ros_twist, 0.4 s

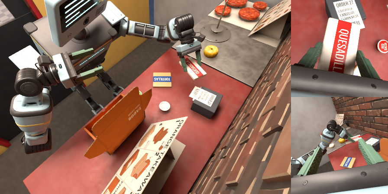R 444 -101 1168, 35 94 -7, 93 -35 -13, 80. L 642 287 949, 54 -23 -81, -39 -92 0, 74. Base. Camera 853 -271 1543, -39 38 -84, 75 66 -5

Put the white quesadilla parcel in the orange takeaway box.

right_twist: {linear: {x: 0.000, y: 0.000, z: 0.000}, angular: {x: 0.00, y: 0.00, z: 0.00}}
right_gripper: {position: 0.080}
left_twist: {linear: {x: -0.157, y: -0.185, z: 0.023}, angular: {x: 0.01, y: 0.00, z: -0.66}}
left_gripper: {position: 0.064}
cmd_vel: {linear: {x: 0.000, y: 0.000}, angular: {z: 0.000}}
